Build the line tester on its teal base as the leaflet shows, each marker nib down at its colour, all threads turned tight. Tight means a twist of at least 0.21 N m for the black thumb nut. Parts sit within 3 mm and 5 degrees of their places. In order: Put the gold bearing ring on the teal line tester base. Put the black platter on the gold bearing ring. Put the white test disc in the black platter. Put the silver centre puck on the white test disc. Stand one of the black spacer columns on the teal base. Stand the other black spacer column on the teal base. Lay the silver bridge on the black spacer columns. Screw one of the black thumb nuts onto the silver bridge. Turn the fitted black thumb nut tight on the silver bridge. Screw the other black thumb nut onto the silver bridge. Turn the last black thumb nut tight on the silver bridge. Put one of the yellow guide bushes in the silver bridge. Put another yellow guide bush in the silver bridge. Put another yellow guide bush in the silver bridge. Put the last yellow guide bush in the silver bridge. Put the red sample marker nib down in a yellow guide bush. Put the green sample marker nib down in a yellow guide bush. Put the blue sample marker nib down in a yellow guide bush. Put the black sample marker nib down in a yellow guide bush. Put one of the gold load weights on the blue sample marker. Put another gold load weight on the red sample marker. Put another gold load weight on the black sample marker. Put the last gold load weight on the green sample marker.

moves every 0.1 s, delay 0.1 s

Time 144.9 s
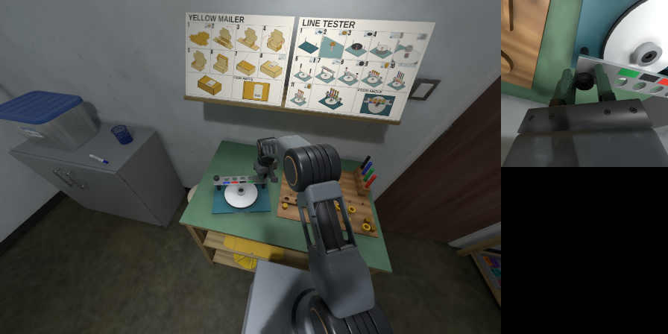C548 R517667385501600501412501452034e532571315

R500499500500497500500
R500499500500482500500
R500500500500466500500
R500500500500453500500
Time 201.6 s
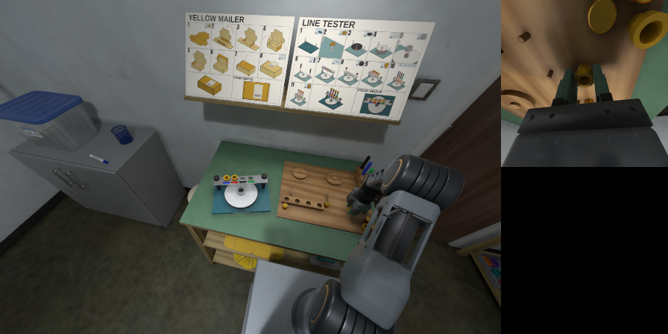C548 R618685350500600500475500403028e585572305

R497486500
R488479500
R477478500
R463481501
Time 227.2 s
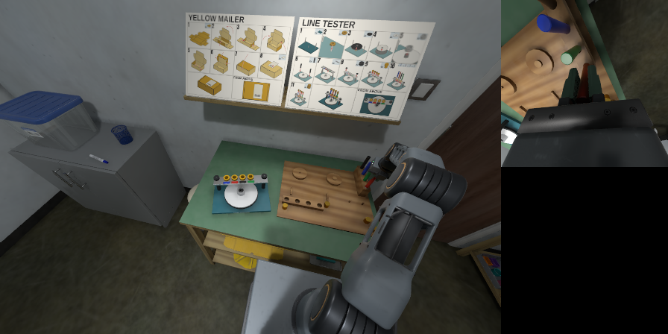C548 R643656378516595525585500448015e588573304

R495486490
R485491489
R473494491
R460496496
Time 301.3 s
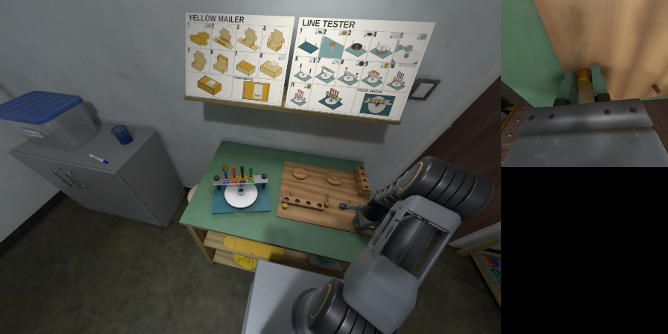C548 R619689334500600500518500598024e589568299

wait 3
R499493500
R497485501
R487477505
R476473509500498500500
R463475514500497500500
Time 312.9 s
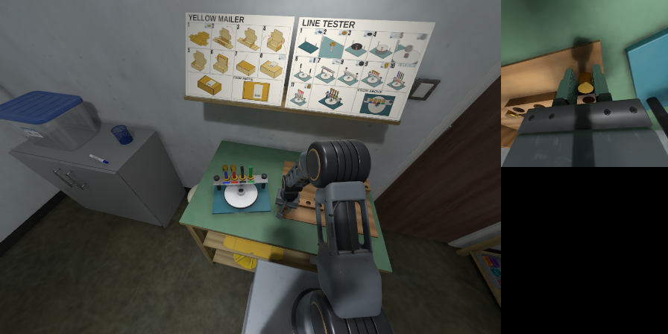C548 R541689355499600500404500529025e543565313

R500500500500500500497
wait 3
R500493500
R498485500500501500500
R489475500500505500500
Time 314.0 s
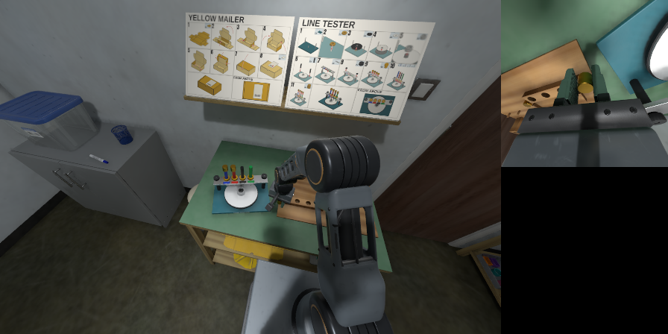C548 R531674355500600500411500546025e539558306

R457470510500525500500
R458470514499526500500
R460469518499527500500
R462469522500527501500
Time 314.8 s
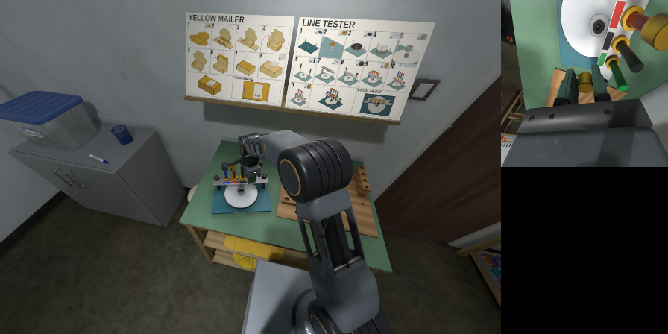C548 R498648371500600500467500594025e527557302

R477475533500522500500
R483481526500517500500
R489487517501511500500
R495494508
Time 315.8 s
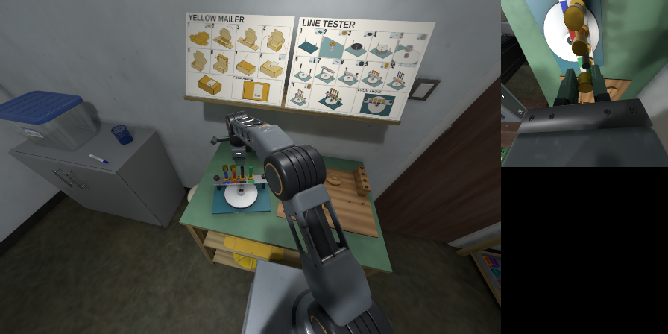C548 R489638384500600500497500600024e522567309

R500502500
R500505500
R500509500
R500512501
R500513501
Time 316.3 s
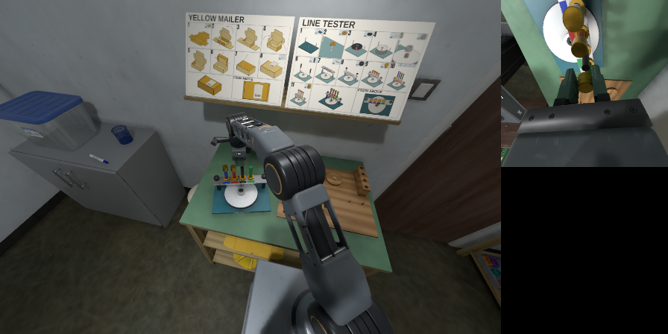C548 R489640384500600500497500600024e521568309

R501512501
R501509500
R501507500
R500505500
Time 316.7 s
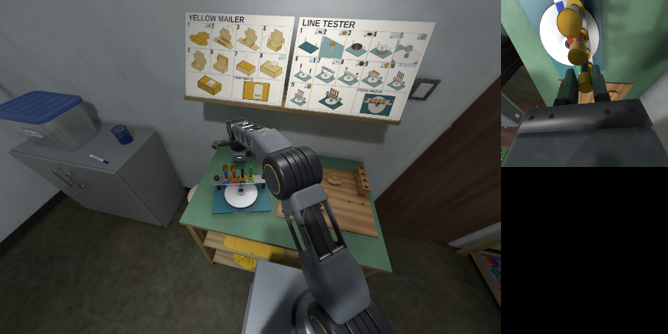C548 R489645385500600500497500600024e521570311

R500504500
hold
hold
hold
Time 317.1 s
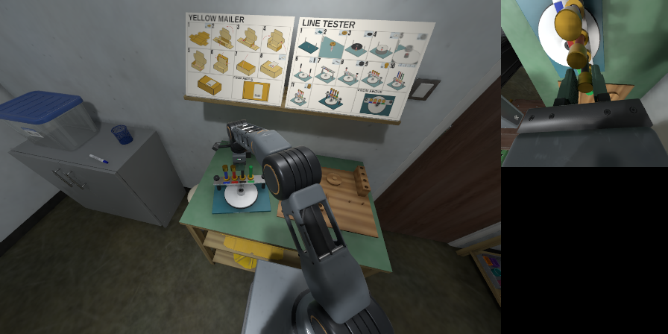C548 R489647385500600500497500600024e521570311

R500501500
R500503500
R500505499
R499504498
R499503498
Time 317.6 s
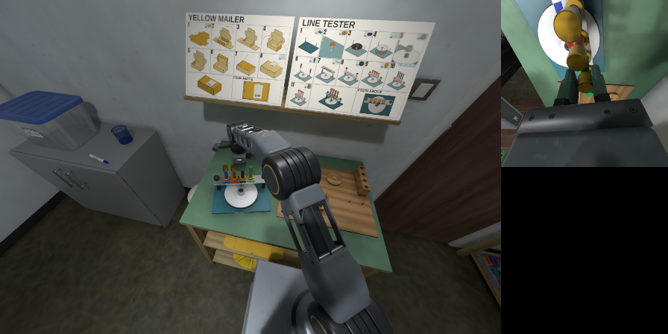C548 R489648385500600500497500600024e521571311

hold
hold
R500500500
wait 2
R500500500500500500512
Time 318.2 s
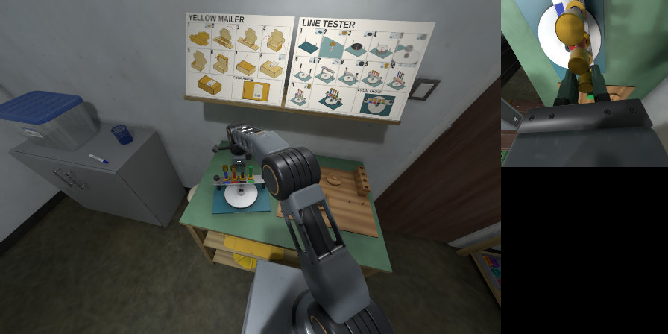C548 R488649384500600500497500600024e520571311

hold
hold
hold
hold
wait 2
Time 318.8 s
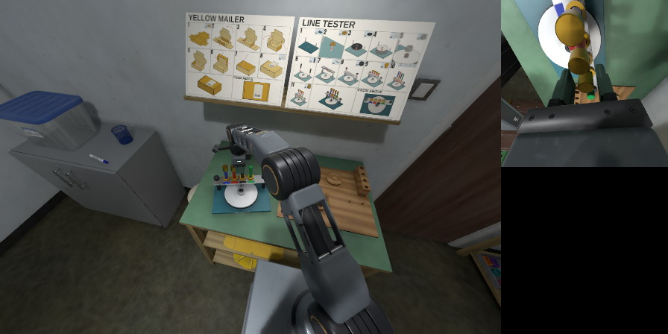C548 R488649384500600500497500600036e520571311

hold
R501493500
R501485500
R505476499500500501500
R511475497500500502503
R524486494499499503500
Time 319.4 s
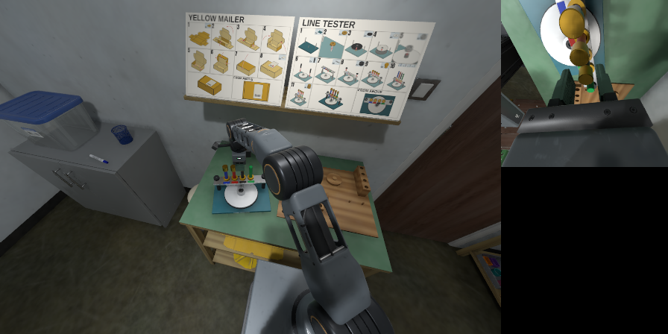C548 R489644384500600500497500600036e522568310

R535501491499498504500
R542512489499497505500
R545517488499497506500
R546519488498498506500
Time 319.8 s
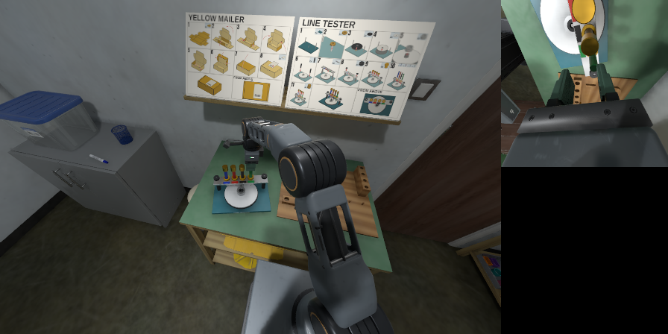C548 R502642381494600499494501600039e529561306

R547519489498498506500
R546519489499497506500
R546519489499497506500
R546518488499498505500
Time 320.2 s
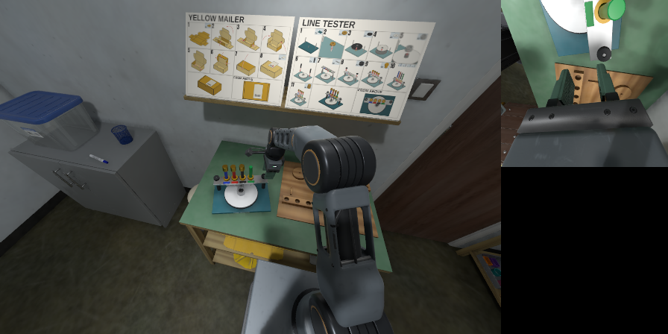C548 R522651376485599497490502600039e539558305

R547519488499498505500
R546519488500497506500
R546519489499497506500
R546518489499498506500
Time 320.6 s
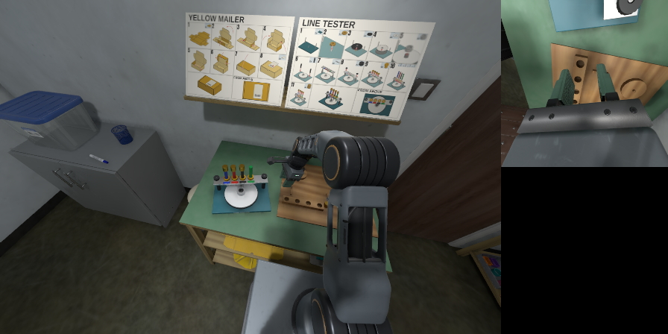C548 R541659370477597495486502599039e550558306

R547519489499498506500
R546519488500497505500
R546519488500497505500
R546518489500498506500
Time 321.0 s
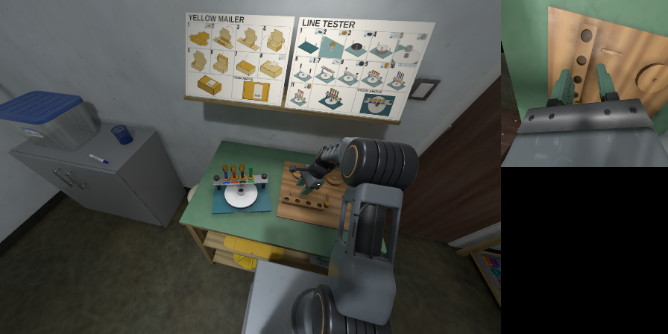C548 R561667366469595493482502598039e561562309

R547518489499498506500
R545518489499497505500
R541517489500497505500
R531513492500499504500
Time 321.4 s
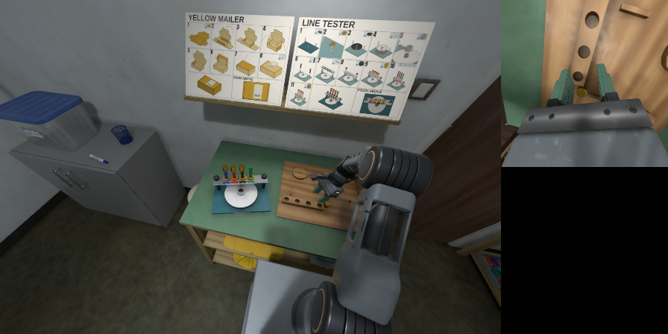C548 R580674361461592491479501598039e574570310

R520508495500499502500
R509504498
R503501499500500500500
hold
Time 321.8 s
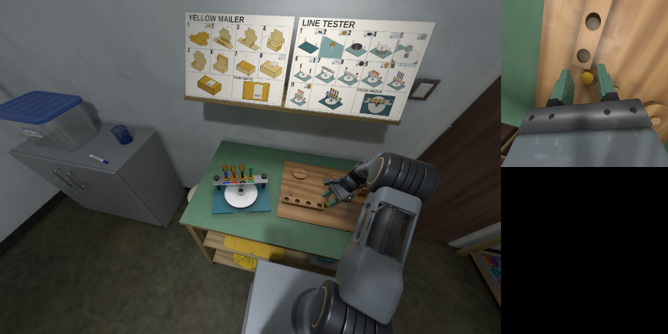C548 R590678358458590490477500597039e581575310

hold
hold
R500505500
R500510500
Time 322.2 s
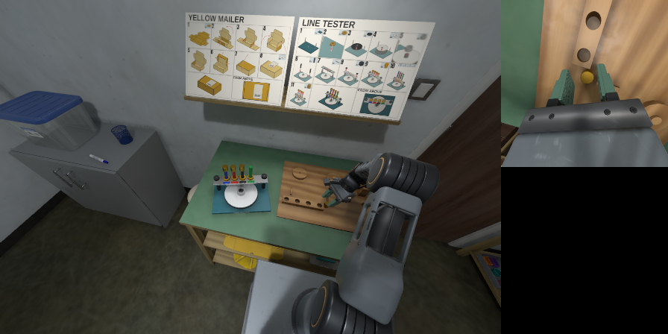C548 R590678358457590490477500597039e581575310

R499515500
R499516500
R500515500
R501510501
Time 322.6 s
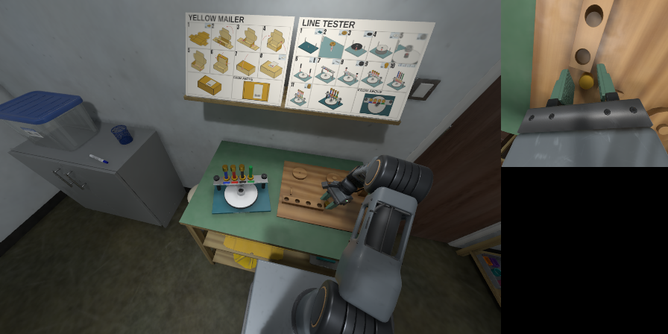C548 R590685358457590490477500597039e582578312

R500505500
hold
hold
R500500500500500500497
hold
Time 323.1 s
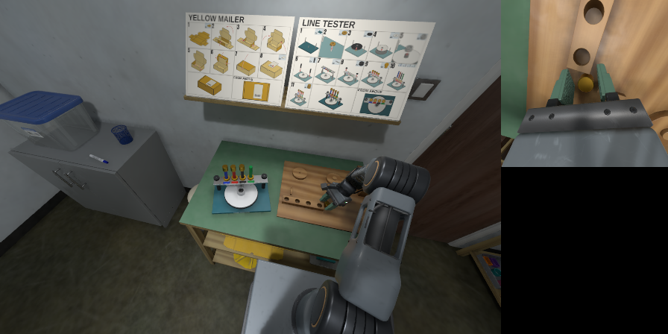C548 R590687358457590490477500597039e582580313

hold
R500500500500500500497
hold
R500500500500500500497
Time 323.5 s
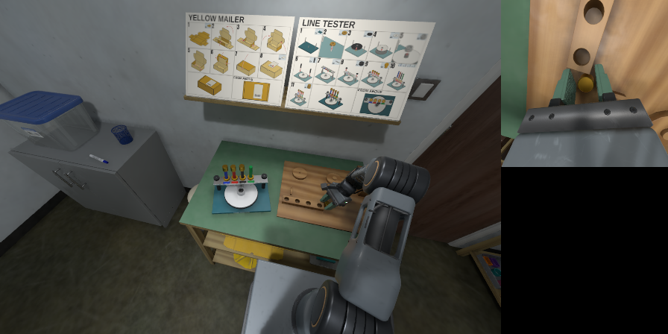C548 R590687358457590490477500597034e582580313

hold
R500500500500500500497
hold
R500500500500500500497
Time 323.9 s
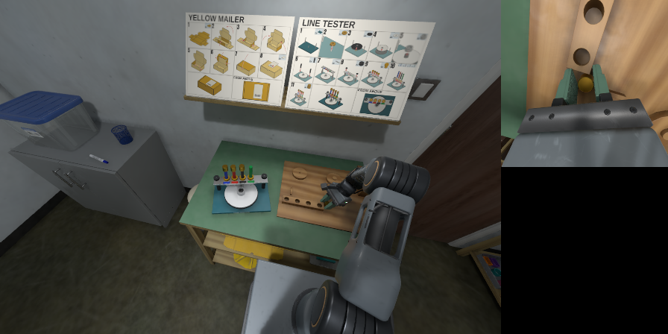C548 R590687358457590490477500597028e582580313

hold
R500500500500500500497
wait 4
R500493500
R497484500
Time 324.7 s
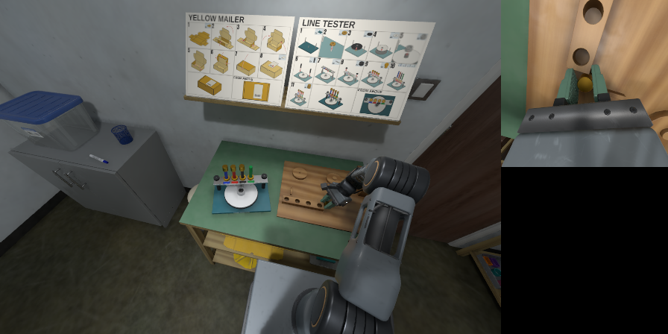C548 R590687358457590490477500597025e582580313

R488475503
R477470507500501500500
R464471511500502500500
R455474513500503500500
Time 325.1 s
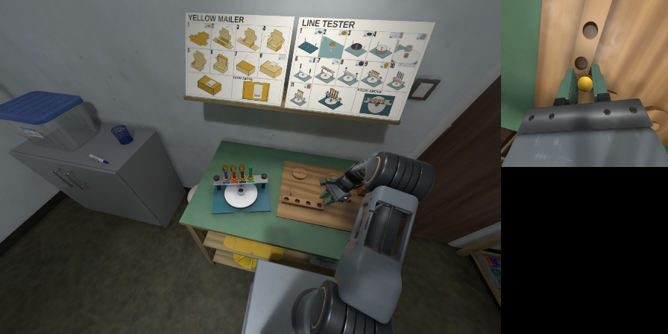C548 R585678360458590490478500597025e578574311

R451477513
R451477514500502500500
R451477514500503500500
R451477514500503500500
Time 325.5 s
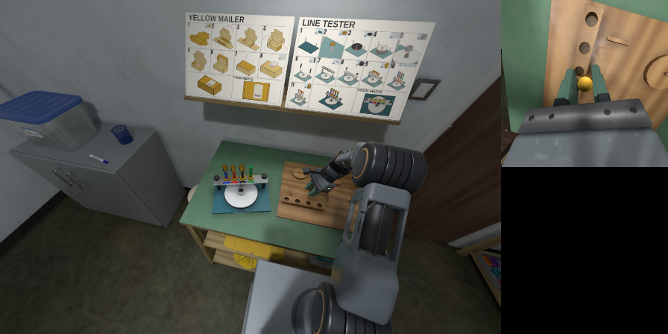C548 R565667365458590492481500598025e566565310

R450478514500502501500
R451478514500502501500
R451477514500503500500
R451477514500503500500
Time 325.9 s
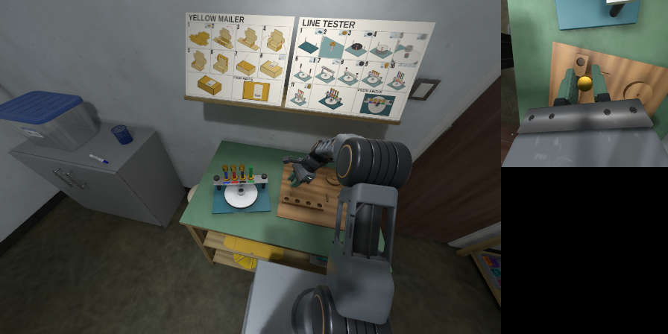C548 R544658371457590494485500599025e556561308

R451477514500503501500
R451477514
R451477514500502500500
R451478514500503500500
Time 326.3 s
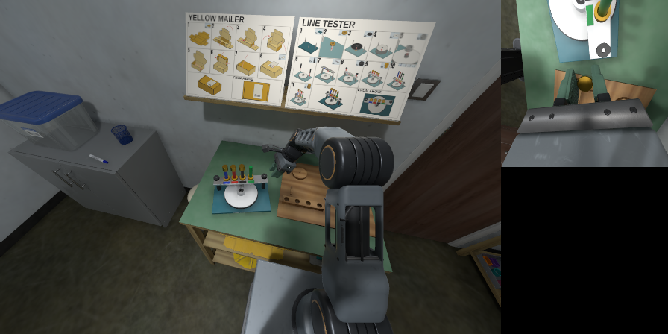C548 R523648377457590495489500599025e546559307

R453478513500503500500
R456479512500502501500
R467484509
R478490507500501500500
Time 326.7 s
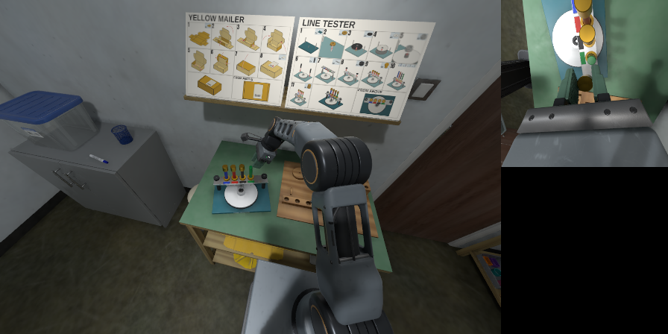C548 R504639383457590497492500600025e538560308

R490496503500501500500
hold
hold
hold
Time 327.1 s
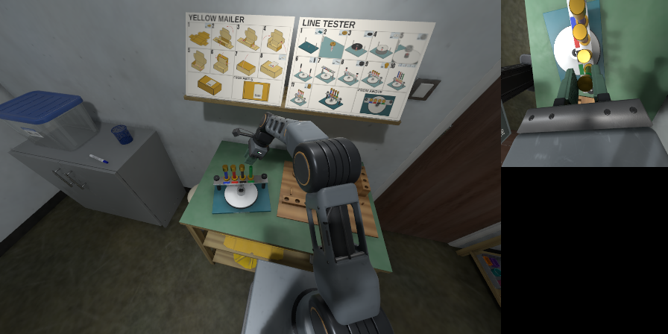C548 R497637384457590497494500600025e535562308

hold
R500500501500500503500
R500500501500500507500
R501503501500500508500
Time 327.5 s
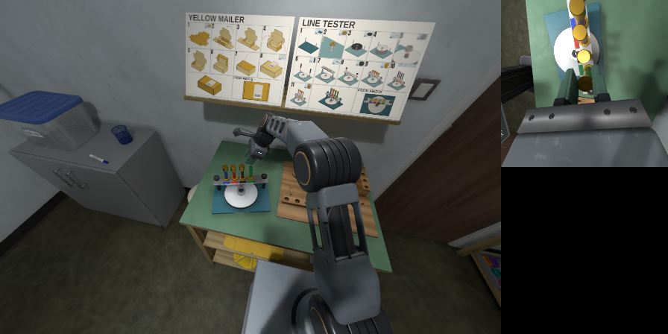C548 R497637385454589497494500600025e535562309

R501506501500500507500
R500509500500500504500
R500511500
R500511500
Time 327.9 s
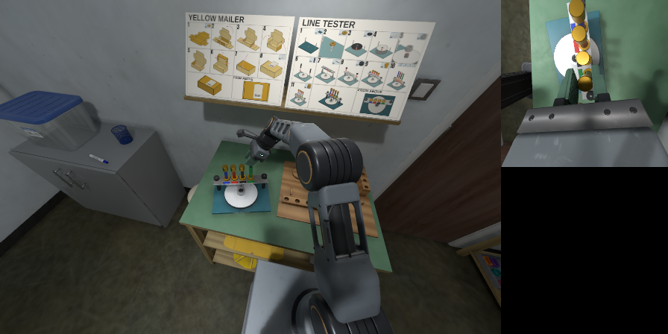C548 R498640385447585497493499600025e537563310

R500510500
R500508500
R500507500
R500505500
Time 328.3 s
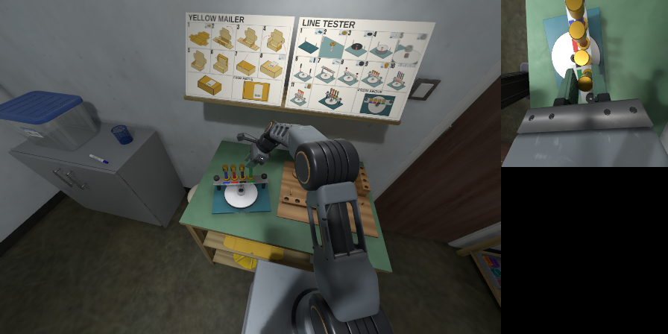C548 R498644385447585497493499600025e537564311

R500503500
R500501500
hold
hold
R500502499
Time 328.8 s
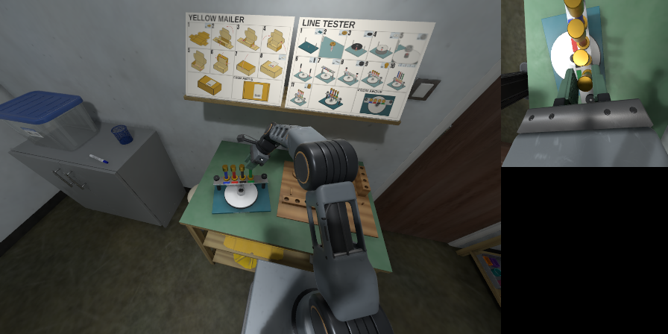C548 R497645385447585497493499600025e537565312

R500503499
R500504499
R500504498
R499503498
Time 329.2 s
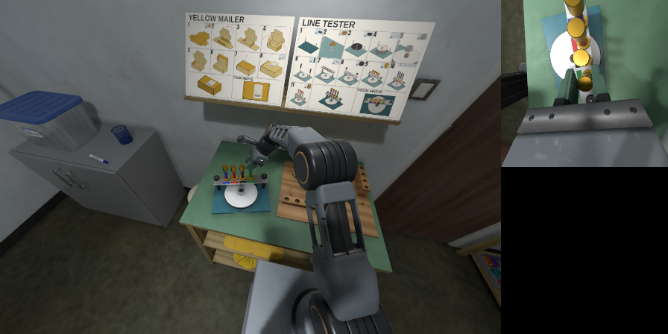C548 R497646385447585497493499600025e537565312

R499502499
R500501500
hold
hold
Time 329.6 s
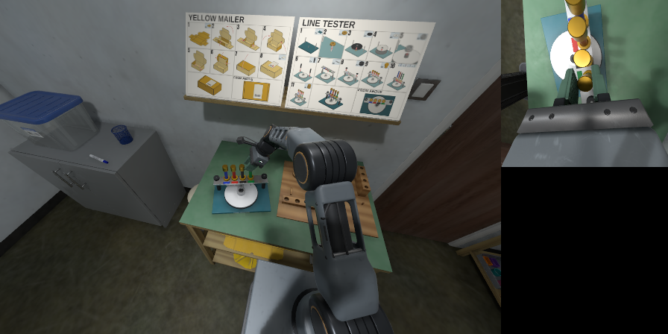C548 R497647384447585497493499600025e536565312

R500500500500500500511
hold
hold
hold
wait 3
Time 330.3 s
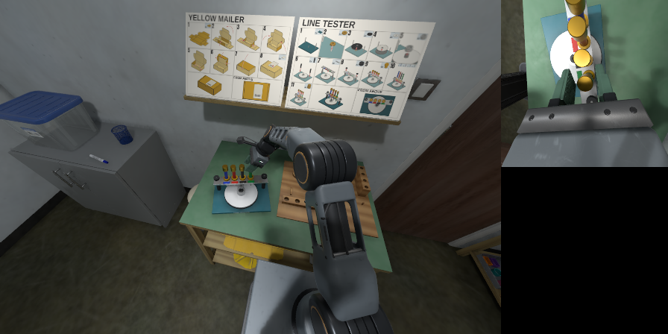C548 R497647384447585497493499600035e536565312

hold
R500494500
R499487500499501499500
R495480497497503495500
R490478494495506489540
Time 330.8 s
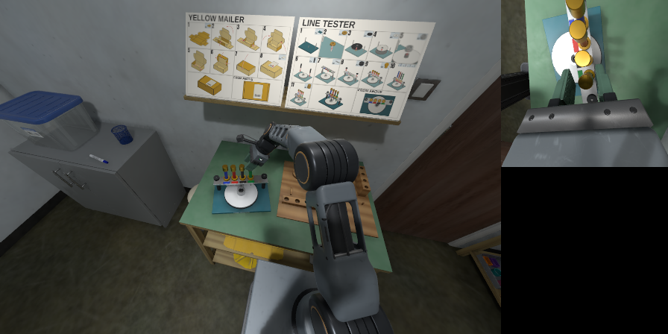C548 R497644384448585497495500600036e536564311

R483481492493509482540
R479486490491512477540
R477489489491514475540
R477489488492515474540
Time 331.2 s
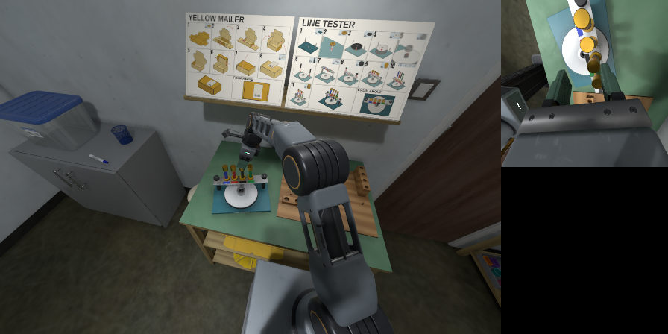C548 R490636381472596493511510599054e530562308

R477489488493516473535
R476488488495516473500
R477488489496515474500
R479488489498514475500
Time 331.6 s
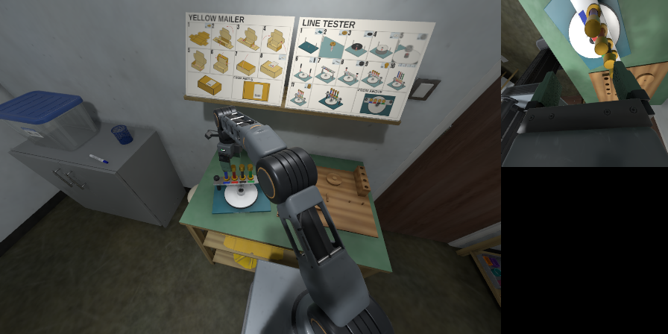C548 R480631376508599487537510592090e518569308

R485492492499511481500
R490495495500507488500
R497498498500503494500
R499500499
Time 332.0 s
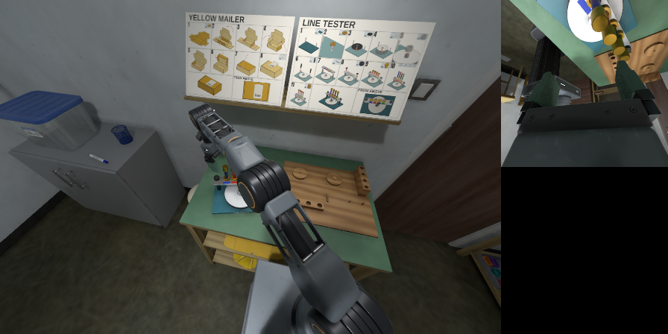C548 R474628373529594483551500586094e507582311

hold
hold
R500500500
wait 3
R505502502500497502500
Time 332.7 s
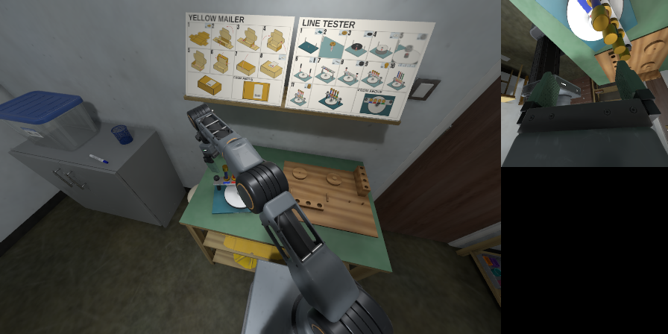C548 R474628373530594483551499586094e506583311

R511506505500494505500
R521510510500488509500
R529514513501483512497
R534516515503480514500
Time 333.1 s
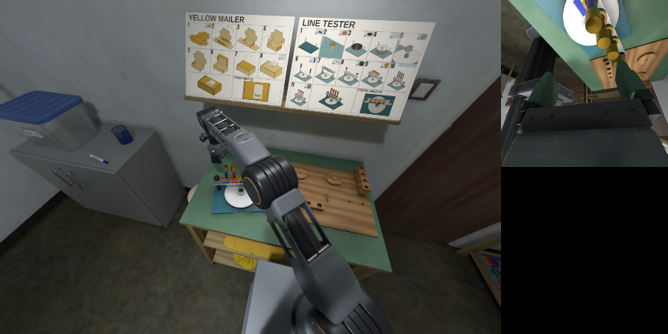C548 R480631376523596486539504592094e510577310

R535517515504479514500
R534517515504478513500
R531516515505480511500
R523511511504485509497
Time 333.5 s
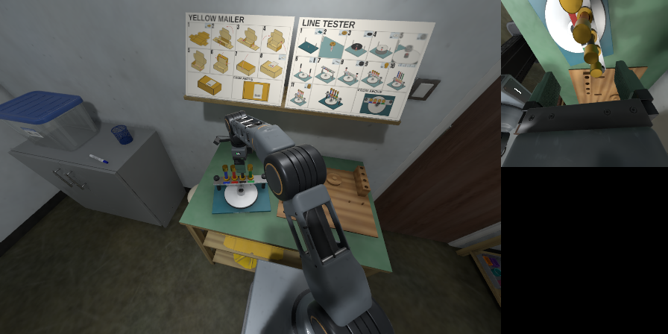C548 R494638382507600496508503600091e521567309

R515507507503490506500
R507503503502495502497
R503501501
R500500500500500500497
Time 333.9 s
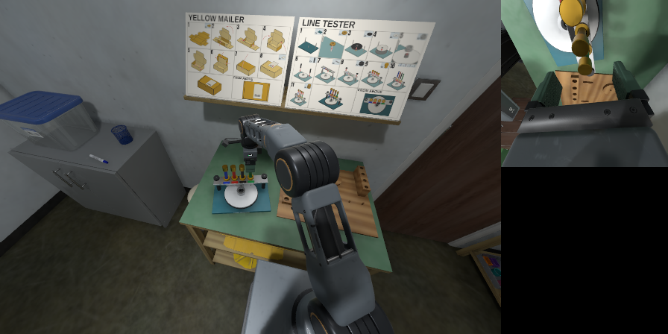C548 R500641384500600500495500600085e526564309

R500500500
R500500500500500500497
hold
R500500500500500500497
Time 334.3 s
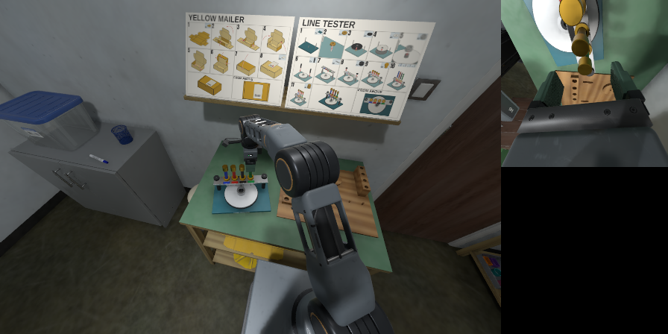C548 R500641384500600500495500600079e527564309

hold
R500500500500500500497
R500501500
R500505500500500500497
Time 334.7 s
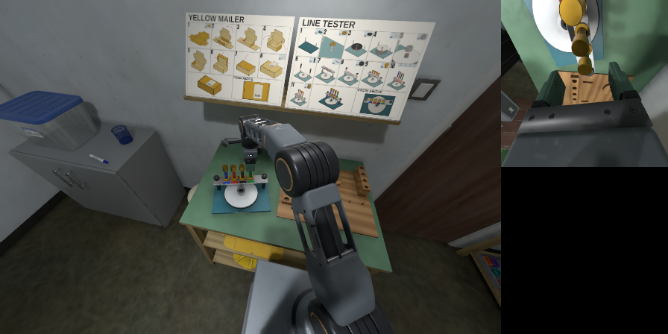C548 R500641384500600500495500600073e527564309

R500510500
R500514500500500500497
R500516500
R500514500500500500497
